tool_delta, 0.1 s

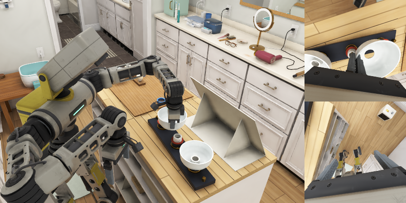R -113 670 612, 0 100 0, -33 0 -94, 110. L 90 730 914, 0 99 15, 1 -15 99, 3. Base. Camera 881, 0 55 83, 100 0 0

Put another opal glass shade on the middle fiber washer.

R500500500500500500500 L482458495500498505497 B500500500
